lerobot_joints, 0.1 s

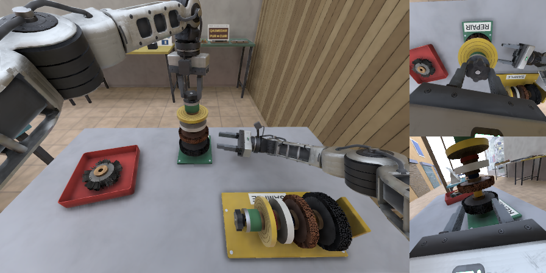R joints 64 28 -103 48 19 63 -129, 558 -67 104, 18 98 1, 98 -18 0, 63. L joints 106 0 -99 36 -74 98 -158, 577 46 298, 0 0 -100, -24 -97 0, 47. Torso joints 352. Base. Head 0 42. Camera 124 0 512, 75 0 -67, 0 -100 0
{"right_j1.pos": 64.4, "right_j2.pos": 28.4, "right_j3.pos": -103.1, "right_j4.pos": 48.4, "right_j5.pos": 19.2, "right_j6.pos": 63.1, "right_j7.pos": -128.5, "right_grip.pos": 57, "left_j1.pos": 105.7, "left_j2.pos": -0.5, "left_j3.pos": -98.6, "left_j4.pos": 36.1, "left_j5.pos": -73.8, "left_j6.pos": 97.8, "left_j7.pos": -157.6, "left_grip.pos": 43, "t1.pos": 351.9, "forward.pos": 0.0, "left.pos": 0.0, "turn_left.pos": 0.0, "pan.pos": 0.1, "tilt.pos": 41.8}

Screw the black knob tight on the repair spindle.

{"right_j1.pos": 64.4, "right_j2.pos": 28.4, "right_j3.pos": -103.1, "right_j4.pos": 48.4, "right_j5.pos": 19.2, "right_j6.pos": 63.1, "right_j7.pos": -128.5, "right_grip.pos": 57, "left_j1.pos": 105.8, "left_j2.pos": -0.5, "left_j3.pos": -98.9, "left_j4.pos": 36.1, "left_j5.pos": -73.5, "left_j6.pos": 97.8, "left_j7.pos": -149.6, "left_grip.pos": 56, "t1.pos": 351.9, "forward.pos": 0.2, "left.pos": 0.0, "turn_left.pos": 0.0, "pan.pos": 0.0, "tilt.pos": 41.8}
